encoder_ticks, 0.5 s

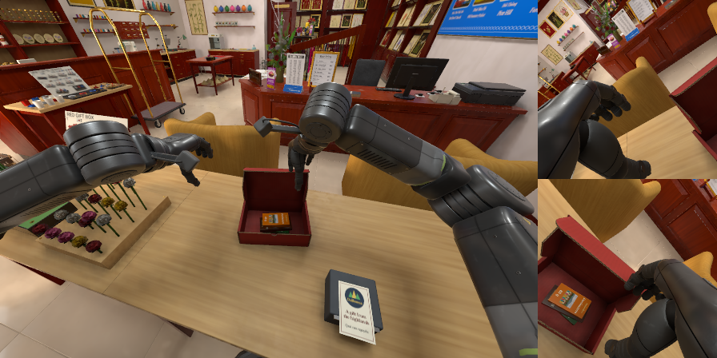R joints 89 25 -64 106 61 -103 66, 480 -57 1094, -7 -1 -100, 100 7 -7, 71, tips 15 4 124, 21 89 125, 4 90 126, -12 90 122, -27 92 108. L joints 84 60 -60 131 52 -78 59, 468 189 1126, 36 -7 -93, -91 16 -37, 71, tips 16 -4 125, 21 -89 125, 4 -89 125, -12 -90 122, -27 -92 108. Torso joints 299. Base. Head 2 38. Camera 97 4 1401, 77 2 -64, 3 -100 0
3060,2338,1316,3253,2741,875,2797,71,15,4,124,21,89,125,4,90,126,-12,90,122,-27,92,108,3003,2729,1361,3543,2634,1155,2717,71,16,-4,125,21,-89,125,4,-89,125,-12,-90,122,-27,-92,108,299,0,0,2048,2067,2477

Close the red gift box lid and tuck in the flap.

3123,2204,1249,2877,2742,1012,2624,71,15,4,124,21,89,125,4,90,126,-12,90,122,-28,92,108,3002,2729,1361,3544,2633,1156,2718,71,16,-4,125,21,-89,125,4,-90,125,-12,-90,122,-28,-92,108,300,0,0,2048,2068,2477
